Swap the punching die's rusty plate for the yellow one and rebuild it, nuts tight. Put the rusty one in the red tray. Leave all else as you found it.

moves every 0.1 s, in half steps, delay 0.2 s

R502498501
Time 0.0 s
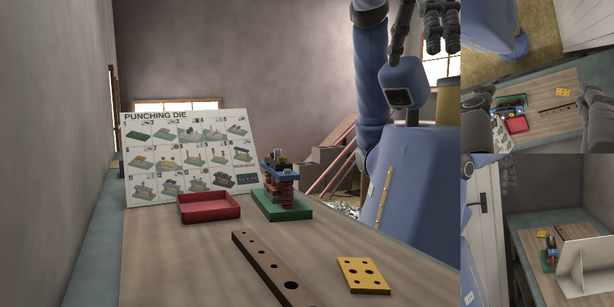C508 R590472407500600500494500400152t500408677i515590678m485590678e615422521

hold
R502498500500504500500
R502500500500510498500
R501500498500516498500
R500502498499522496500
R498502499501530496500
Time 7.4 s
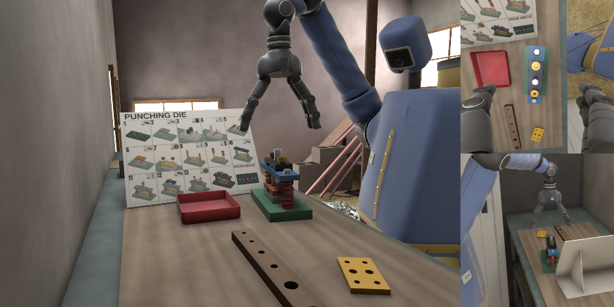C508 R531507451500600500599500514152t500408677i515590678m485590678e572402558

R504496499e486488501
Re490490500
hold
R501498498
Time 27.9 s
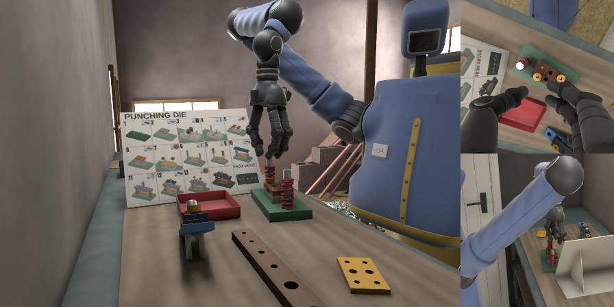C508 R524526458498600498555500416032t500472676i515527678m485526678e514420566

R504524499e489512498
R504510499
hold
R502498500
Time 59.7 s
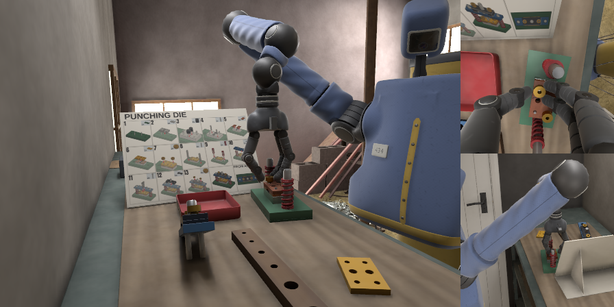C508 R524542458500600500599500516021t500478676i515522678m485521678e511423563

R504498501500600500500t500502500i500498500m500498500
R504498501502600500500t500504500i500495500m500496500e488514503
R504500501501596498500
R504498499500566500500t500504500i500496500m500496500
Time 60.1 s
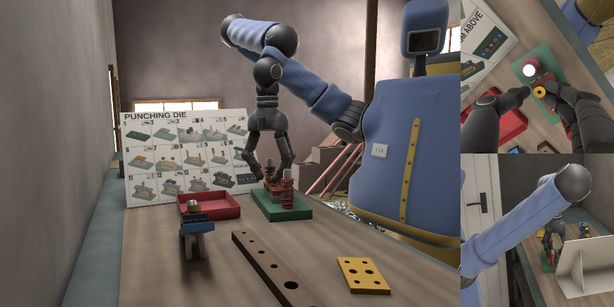C508 R524542458500600500585500447025t500476676i515524678m485523678e508426563

R504500499t500504500i500495500m500496500
R504500499500484500500t500504500m500496500e503496503
R502498500500452500500t500501500i500499500m500499500
R501498498500426500500t500511495i500492496m500493497
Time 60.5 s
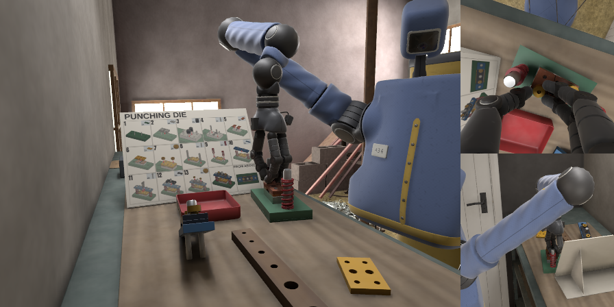C508 R525542459500600500551500414016t500480676i515519678m485519678e507428563

R501500498500410500500t500519491i500484493m500486494e504494501
R501498498500400500500t500525488i500480491m500482492
R503496495500398502500t500525488i500479491m500483493e508488500
R503496495500400502500t500525487i500478491m500482492
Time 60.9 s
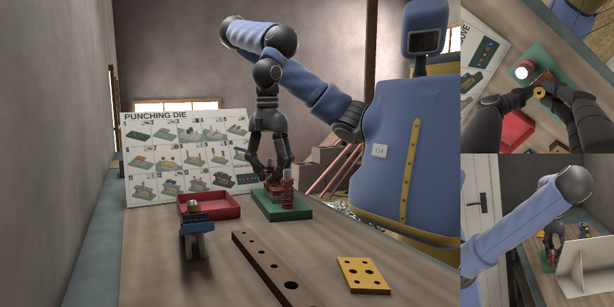C508 R524542459500600500585500447011t500483675i515517677m485515677e508427563

R503496497498404500500t500525487m500481492e511488502
R503496497498418500500t500515493i500488495m500489496
R504496499500442502500t500501500i500499500m500499500
R504496499500468502500t500499500i500502500m500502500
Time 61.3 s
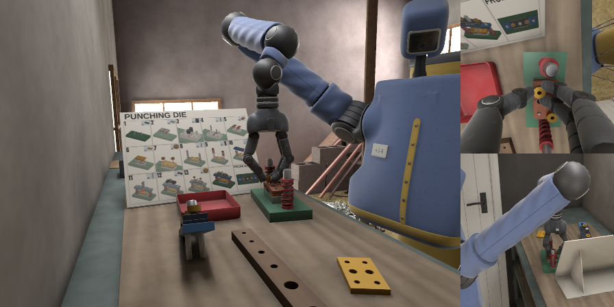C508 R524542458500600500599500516009t500484675i515517677m485515676e510424562

R502494500500488500500t500498500i500503500m500503500
R502494500500514500500t500497500i500503500m500504500
R502496500500550500500i500503500e495508505
R502498501500580500500t500498500m500503500
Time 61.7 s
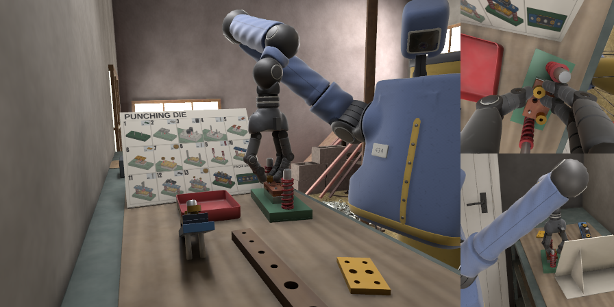C508 R525542458500600500590500544014t500481676i515519678m485517677e511423562

R503498503500596500500t500498500i500502500e487516507
R502498501500600500500t500497500m500503500
R502498501500600500500i500501500e488514503
R504498501500600500500t500503501i500496500m500498501
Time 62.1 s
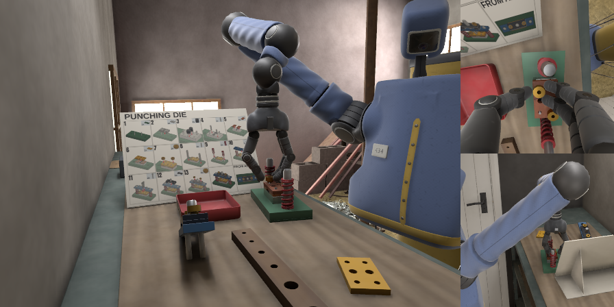C508 R524542458500600500600500494020t500479676i515522678m485520677e510424563

R504498501502600500500t500503501e488514503
R504500501502592500500t500504501
R504500499500558500500t500505500i500496500m500495500
R502500500500518500500t500501499i500499500m500499500
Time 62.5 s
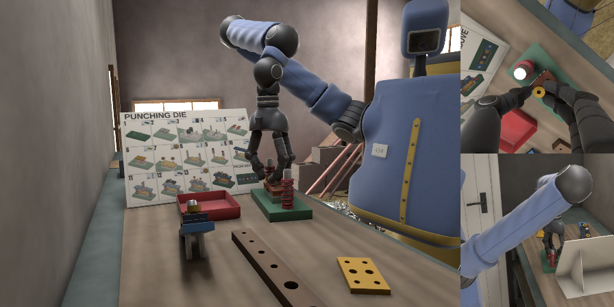C508 R525542459500600500571500429019t500479677i515520678m485521678e508427563

R502498500500476500500t500511495i500493497m500493497e501498506
R501498498500446500500t500520491i500485494m500486494
R501498498500422500500t500525488i500480492m500482492e507492502
R501498498500408500500t500527486i500478490m500481492
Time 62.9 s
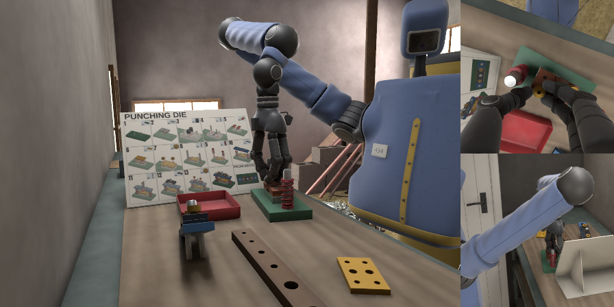C508 R525542459500600500557500418014t500481676i515519678m485517678e507428563

R503498497498400500500t500527486i500477490e508490500
R503496495499400502500t500526487m500483493
R503496497500402502500i500478491e510488498
R503496497500404502500t500524488i500479491m500484493
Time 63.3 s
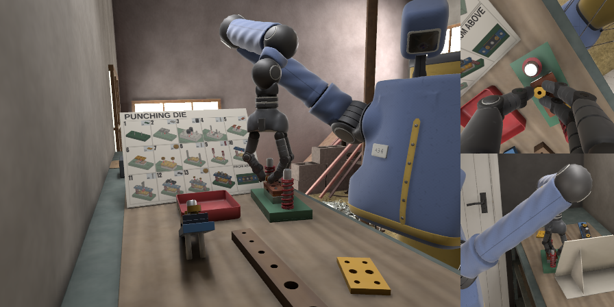C508 R524542458500600500594500467010t500484675i515518677m485514676e509426563

R503498497500422500500t500512495i500490496m500492497e506492501
R504498499500448500500t500499500i500500501m500499500
R504496499500472500500t500498500i500502500m500501500
R502494500t500498500i500503500m500503500
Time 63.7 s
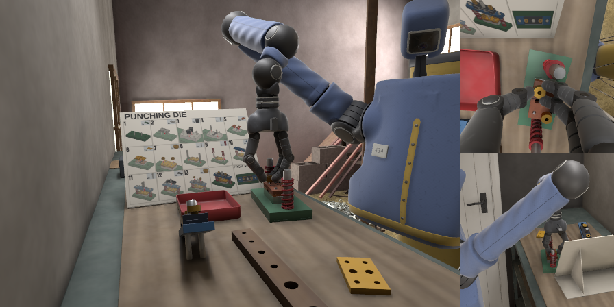C508 R524542458500600500595500532010t500483675i515518677m485514676e511423562

R500496500500522500500t500498500i500504500m500504500
R500496502500558500500t500498500i500503500m500504500e493510506
R502496501500584500500
R503496503500596502500i500500499e489514507
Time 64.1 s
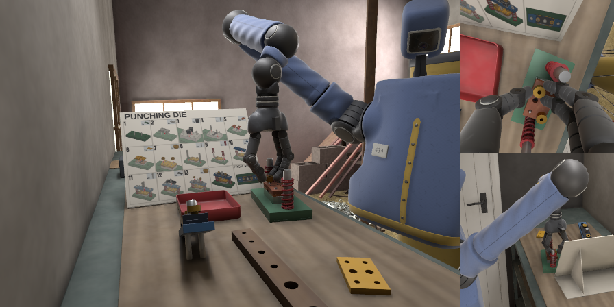C508 R524542458500600500592500538016t500480676i515521678m485518677e511423562

R502498501500600500500t500498500i500500499m500502500
R504498501500602500500t500498500i500501500e489514505
R504498501502602500500t500504501i500497501m500502501
R504498501502598500500t500504500i500493501m500502501e488514503
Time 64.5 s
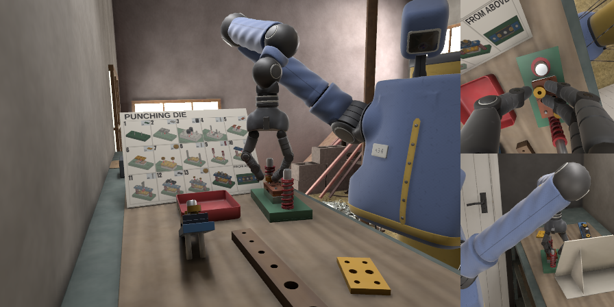C508 R524542458500600500596500474020t500478676i515522677m485520677e509426563

R504500501500586500500i500497501
R504500501500552500500t500504500i500495500
R504500499500510500500t500508497i500496498m500494498
R501500498500470500500t500518493i500488495m500486496e502496501
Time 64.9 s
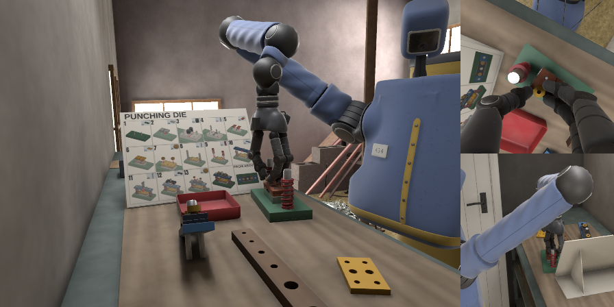C508 R525542459500600500557500418017t500481677i515519678m485522678e507428563

R501500498500440500500t500523488i500483492m500482493
R501498496500418500500t500525488i500481492m500484494e506492501
R503498495500404500500t500526486i500480491m500483493
R503496495499398502500e510488500
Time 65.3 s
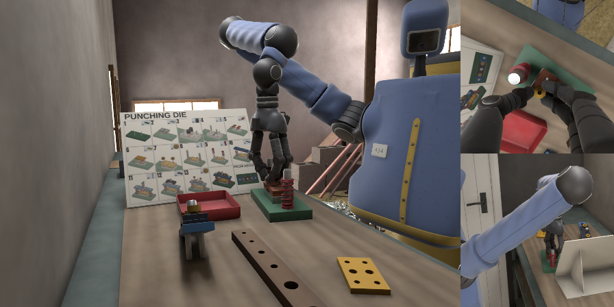C508 R525542459500600500567500426010t500484676i515517677m485517676e507427563

R503496495499398502500t500527486i500479492m500482493
R505496495500400500500e510488498
R505496495500406500500
R503498497500434500500
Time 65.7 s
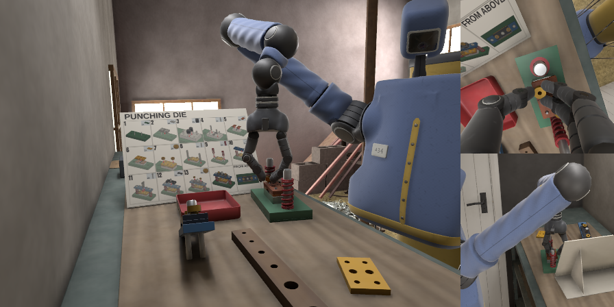C508 R524542458500600500599500488009t500485675i515516677m485517676e509425563

R504498499t500526487i500480491m500483493
hold
Rt500522489i500483493m500486494
R504498499499498502500t500520491i500485494m500487495
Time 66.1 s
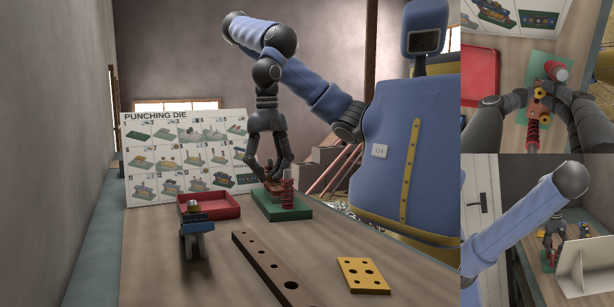C508 R524542458501600500594499534009t500485675i515516677m485516676e511424562

R504498499499490502500t500509497i500493498m500494498
R504498499500480500500t500499500i500501500m500501500
R504496499500482500500t500499500i500502500m500502500e504496501
R504496499500494500500t500498499i500503500m500503500
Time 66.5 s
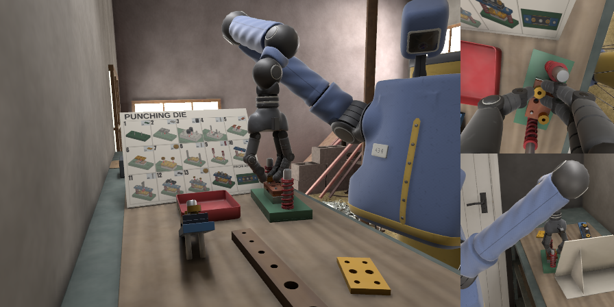C508 R524542458500600500592500538010t500484676i515516677m485517676e511423562

R502496500500528500500t500497499i500504500m500504500
R502496500500566500500
R502496501500590500500m500501500e489514505
R502498501500598500500m500499500
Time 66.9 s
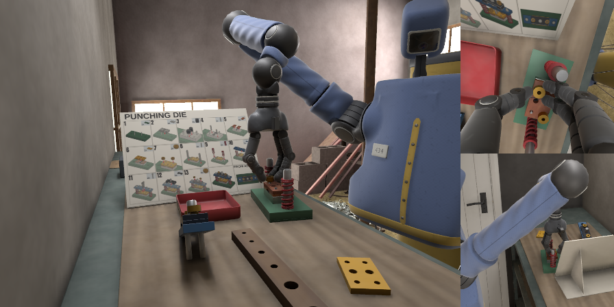C508 R524542458500600500595500531017t500480675i515520677m485520677e511423563

R502498501502600500500t500497501i500501500m500500501e490514502
R502498501502600500500i500502500m500502501
R504498501500600500500t500502501i500496500m500498501e489514505
R505498503500598500500t500503501i500496501m500497501
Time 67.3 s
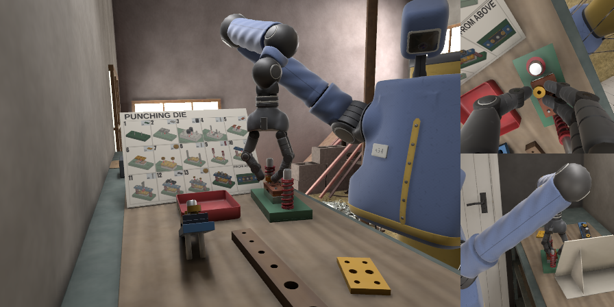C508 R524542458500600500592500461021t500478675i515522678m485521677e509426563

R505500503500580500500e491512504
R504500499500544500500t500504500i500496500m500496500
R503498497500500500500t500502499i500498499m500498499
R501498498500464500500t500510496i500492497m500492497
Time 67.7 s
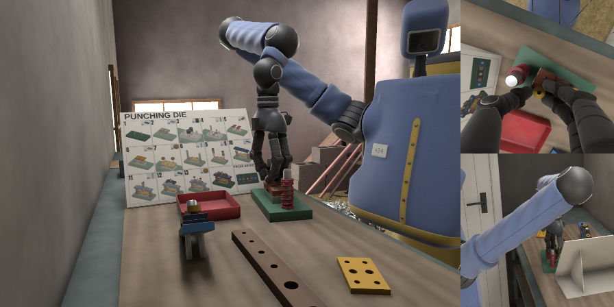C508 R525542459500600500552500414016t500480677i515519678m485519678e507428564

R501496498500436500500t500514494i500490496m500490496e504496501
R501496498500418500500t500515494i500489496m500490496
R501494496500406500500t500516493i500487495m500489496e508488500
R501494496500402502500t500518492i500485494m500487495
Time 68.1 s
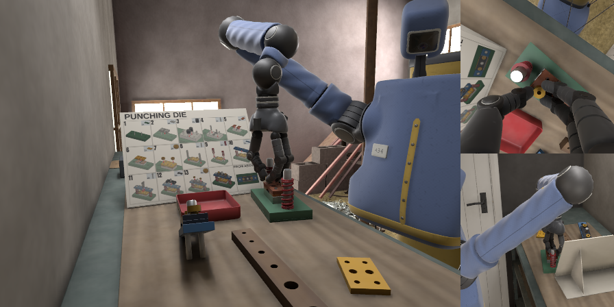C508 R525542459500600500575500434011t500483676i515517678m485516677e508427563

R503494495499402502500t500521490i500483493m500485494e510486500
R503492495498402500500
R503492497500408500500t500521490i500482493m500484494e511490502
R503494497500440502500i500483493m500485494
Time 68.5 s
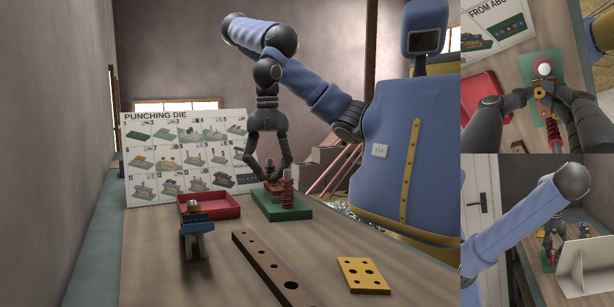C508 R524542458500600500600500499009t500484676i515516677m485515677e510425563

R504494499500476502500t500520491
R502494500t500519491i500484493m500486494
Rt500518492i500485494
R502494500500500500500t500515494i500488496m500489496
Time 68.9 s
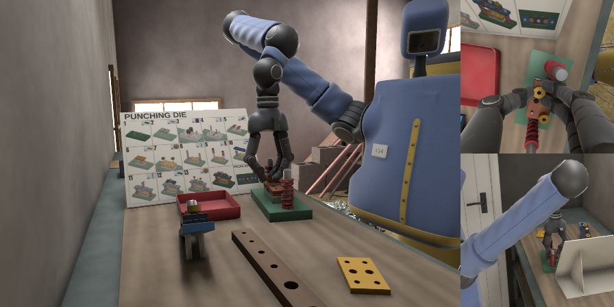C508 R525542458500600500594500535009t500484676i515516677m485515677e511423562

R502494500500490500500t500506498i500495499m500496499
R502494500500480500500t500499500i500501500m500501500
R502496500500484500500t500498500i500502500m500502500
R502496500500498500500t500497499i500503499m500503499
R502498500500532500500t500496499i500503499m500504499e497504503
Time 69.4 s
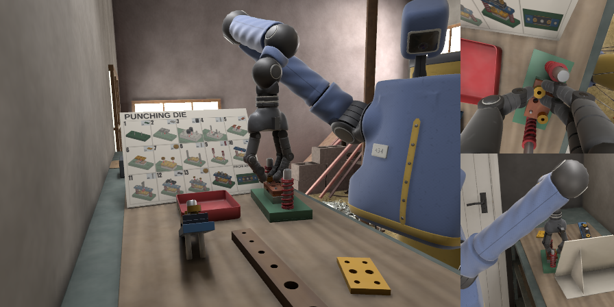C508 R525542458500600500591500541011t500483676i515517678m485516678e511423562

R502498501500566502500t500495500i500505500m500506500
R502498501500590502500t500495501
R502498501500598500500e487516505
R502498501500600498500i500501500
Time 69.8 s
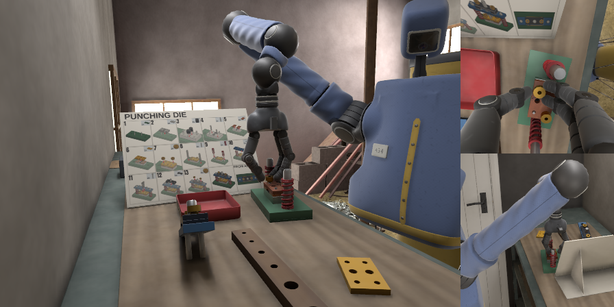C508 R524542458500600500598500521020t500478676i515521678m485520677e511423562

R504498501500600500500e489514505
R505498503500600500500t500505500i500495500m500496500
R507498502502598500500e490514502
R504500501502576500500
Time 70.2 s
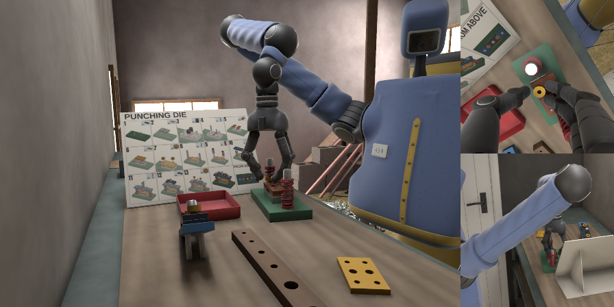C508 R524542458500600500587500451025t500475676i515524678m485523678e508426563

R504500499500538500500t500505500i500495500m500496500
R502498500500496500500i500495500m500496500
R502496500500462500500t500499500i500496500e503496503
R501496498500434500500t500505498i500496498
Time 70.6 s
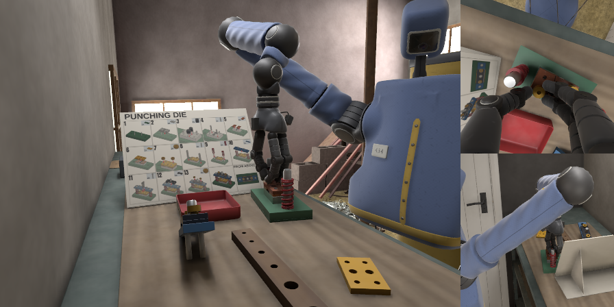C508 R525542459500600500551500414016t500480677i515519678m485519678e507428563

R501496496500416500500t500515494i500488495m500491497e506490501
R501496496500406500500t500524489i500481492m500484493
R501496496499402502500e509488502
R503494495499400502500t500521491m500487495
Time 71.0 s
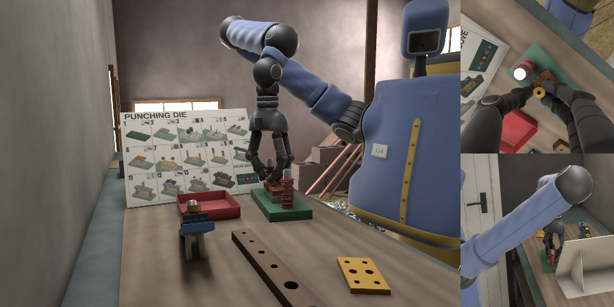C508 R525542459500600500581500442012t500482676i515517678m485517678e508427563

R503494495500402500500t500519491i500483493m500488495e510488500
R503494497500410500500t500518492i500484494
R503494497500444502500t500517493m500489496
Ri500485494m500490496
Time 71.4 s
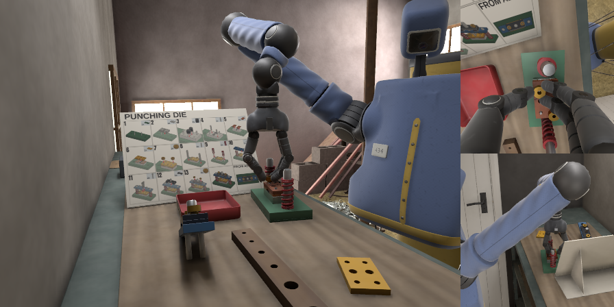C508 R524542458500600500600500510009t500484676i515517678m485515677e510424562

R502494500500498500500t500516493
Ri500486494
R502496500500498500500t500511495i500489496m500493497
R504496499500488500500t500504499i500496499m500497499
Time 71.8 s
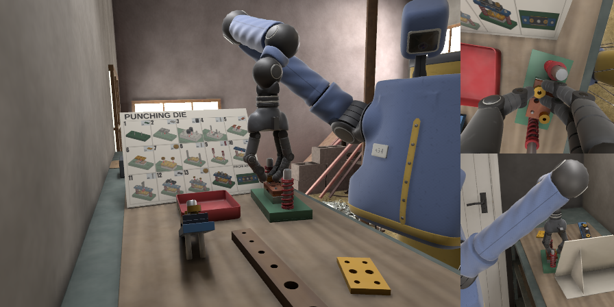C508 R524542458500600500594500534009t500484676i515517678m485515677e511423562

R504494499500480500500t500499500i500501500m500501500
R504496499500484500500t500498500i500502500m500502500
R502498500500500500500t500497500i500503500m500503500
R502498500500536500500t500497500i500504500m500504500e497504505
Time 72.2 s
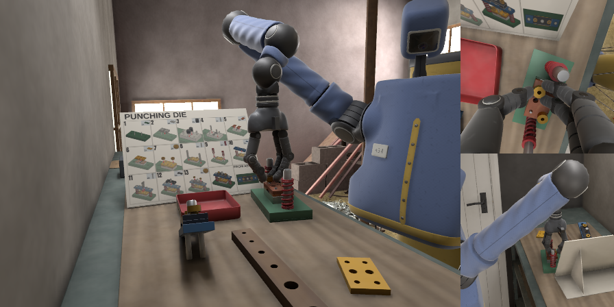C508 R525542458500600500591500541012t500482677i515518679m485516677e511423562

R502498501500570500500t500494499i500506499m500507500
R502498501500590500500t500495500i500504500e491512504
R502500501500598500500i500502500m500503501
R502498501500600500500
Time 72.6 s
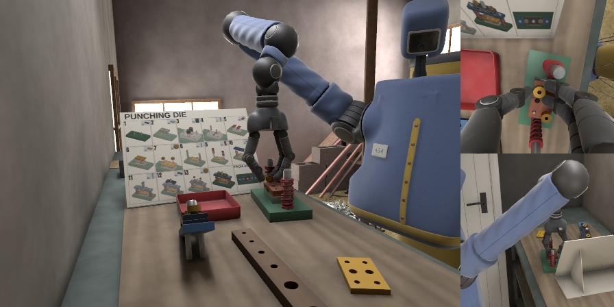C508 R525542458500600500598500520020t500478677i515522678m485521677e511424563

R505498503500600500500t500501500i500499500m500500501e489516505
R505498503502600500500t500505500i500494500m500495500
R504498501502600500500m500494500e490512502
R504498499500574500500t500505500i500495500m500494500
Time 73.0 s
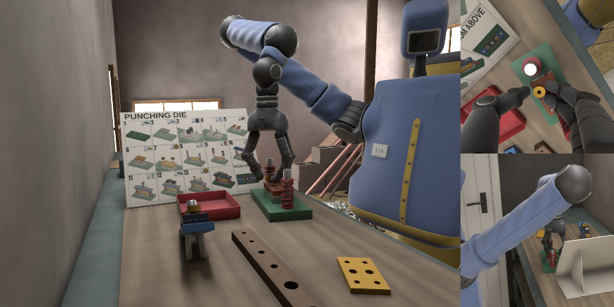C508 R524542458500600500586500450026t500475677i515524678m485524678e508427564

R504500499500534500500t500505500i500495500m500494500
R502500500500492500500t500506498i500495498m500495498
R501498498500458500500t500516493i500488495m500489495
R501496498500432500500t500523489i500482492m500484493e506492501
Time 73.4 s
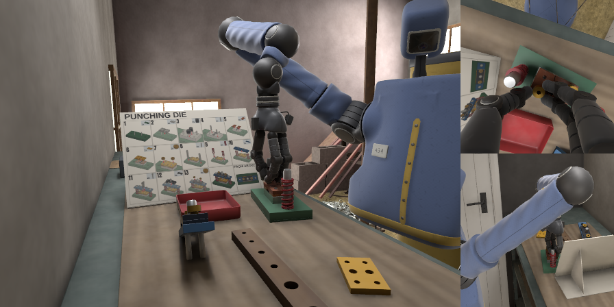C508 R525542459500600500550500414015t500480677i515518678m485518678e507428563

R501496498500414500500t500521490m500486494
R503494495500404502500t500522490i500481493m500485494e508488500
R501494496499402502500e511488502
R503492495500400502500
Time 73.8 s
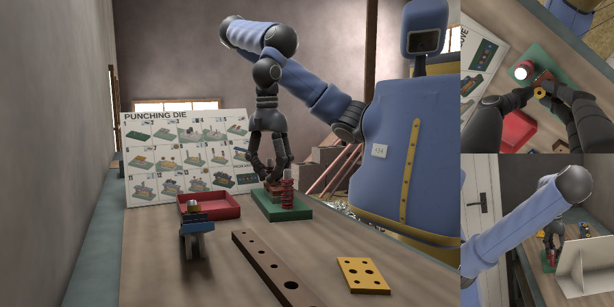C508 R525542459500600500582500443010t500483676i515517677m485515677e508427563

R503492497500402500500t500521490e511488502
R503496497500414500500t500519491i500482493m500486495e509490502
R502498500500448500500i500483493m500487495
Rt500518492
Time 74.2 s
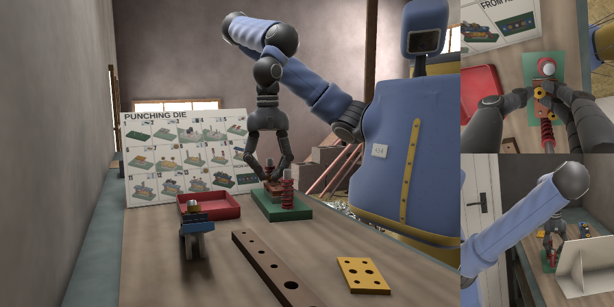C508 R525541458500600500599500512009t500484676i515517678m485515677e511424562

Rt500517492i500484493
Rm500488495
R504496499
R504486499t500516493i500485494
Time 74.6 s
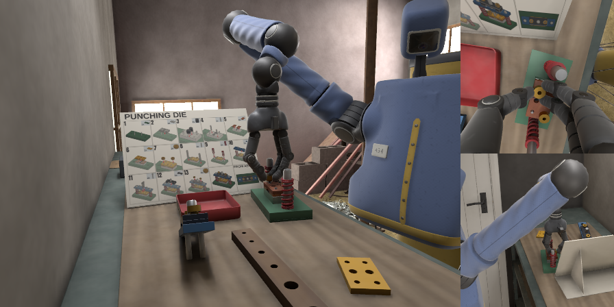C508 R524541458500600500594500534009t500484676i515517678m485515677e511423562

R502470500
R502444500i500484494
R505426497
R513426485e532466503
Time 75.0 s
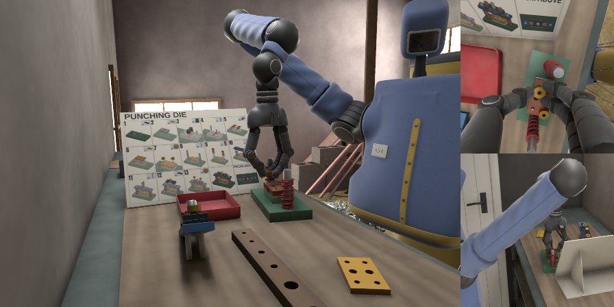C508 R524537458500600500594500534009t500484676i515517678m485515677e512422563

R523438468
R538464443
R552484426
R559496414500498500500e508488414
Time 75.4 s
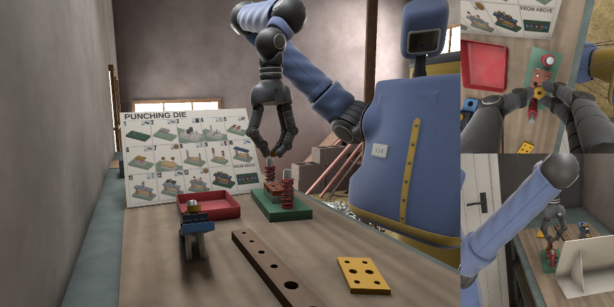C508 R527523453500600500594500534009t500484676i515517678m485515677e519415563

R563498411e513488410
R563498413e513494410
R562500415e513500410
R560500415e514502414
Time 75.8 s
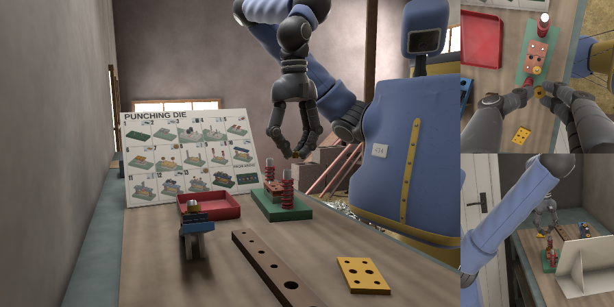C508 R539523435500600501594500534009t500484676i515517678m485515677e522411545

R553508423e511506419
R540530443m500489496e498516435
R526556465
R513582485
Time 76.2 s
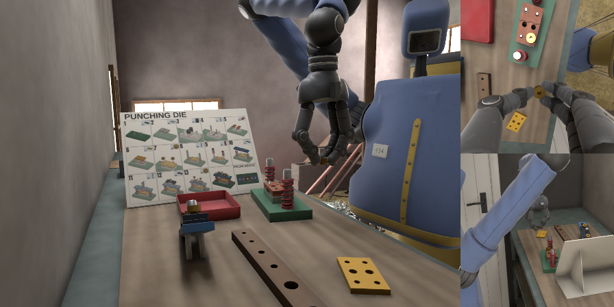C508 R550524418500600501594500534009t500484676i515517678m485515677e525411525

R505596495
R502598501e462550470
R502588501e471544472
R504568501
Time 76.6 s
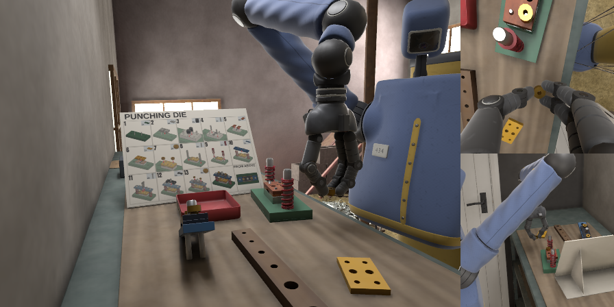C508 R552543415500600501594500534009t500484676i515517678m485515677e520419515

R504546499
R502526500
R502514500
hold
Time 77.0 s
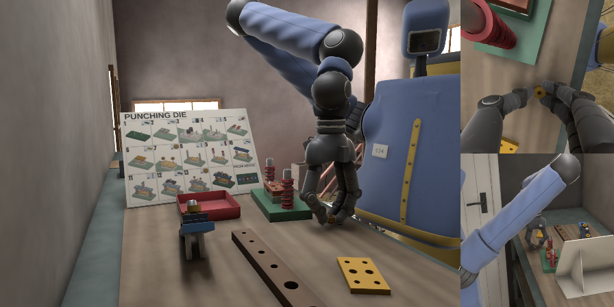C508 R552556415500600500594500534009t500484676i515517678m485515677e515426510

hold
Rt500511495i500489495m500492497
Rt500503499i500497499m500498499
Rt500499500i500501500m500501500
Rt500498500i500502500m500502500
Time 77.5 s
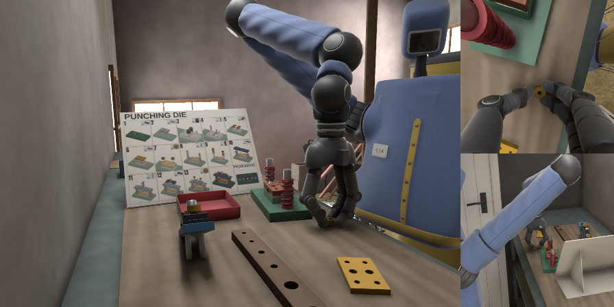C508 R552557415500600500594500534010t500484676i515517678m485515677e515427509

Rt500497500i500503500m500503500
Rt500496500i500505500m500505500
Rt500490500i500509500m500510500
Rt500489501i500510501m500511501
